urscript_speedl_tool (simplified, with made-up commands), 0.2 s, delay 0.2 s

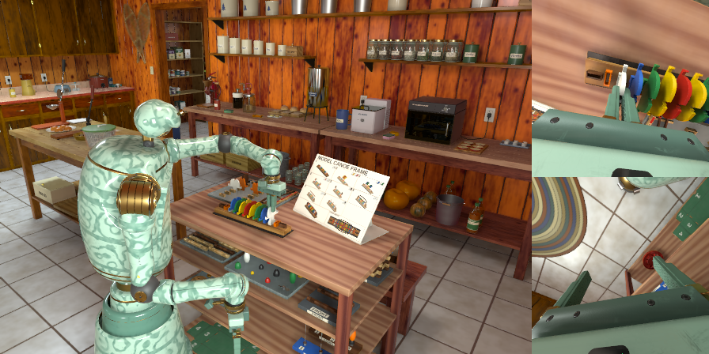R -97 951 1052, 0 100 0, -15 0 99, 110. L 27 669 1483, 1 100 -1, -81 1 59, 6. Base. Camera 1569, 0 34 94, 100 0 0

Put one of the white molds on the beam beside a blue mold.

right: speedl(in_tool([0.000, 0.000, 0.000, 0.00, 0.00, 0.00]), a=5)
right: rq_move(0)
left: speedl(in_tool([0.002, 0.003, 0.020, 0.00, 0.00, 0.00]), a=5)
left: rq_move(255)
set_base([0.000, 0.000, 0.00])
